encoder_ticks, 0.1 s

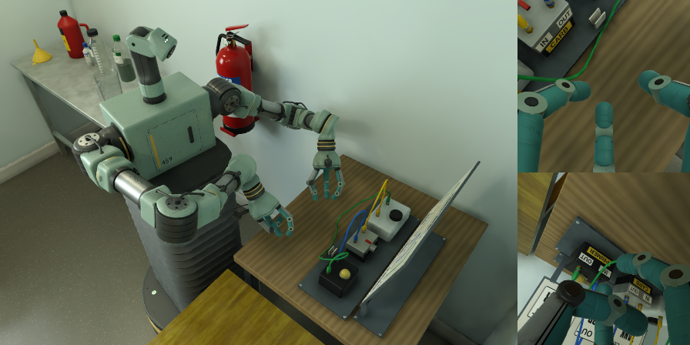R joints 93 -4 -105 114 -160 103 162, 441 122 926, 56 14 -82, -32 95 -6, 33, tips 0 28 103, 20 12 147, -19 11 147. L joints -2 53 17 127 106 -102 133, 411 353 912, 48 -38 -79, -31 -92 26, 36, tips 0 45 147, 20 -11 147, -9 -4 146. Torso joints 358. Base. Camera 1003 -361 1890, -58 43 -69, 63 78 -4
3106,2007,857,3342,229,3223,3886,33,0,28,103,20,12,147,-19,11,147,2020,2653,2241,3495,3251,892,3564,36,0,45,147,20,-11,147,-9,-4,146,358,0,0,2048

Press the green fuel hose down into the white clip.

3065,1968,854,3206,260,3143,3795,33,0,28,103,20,12,147,-20,12,147,2058,2626,2163,3522,3118,866,3584,36,0,45,147,20,-12,147,-8,-4,146,358,0,0,2048
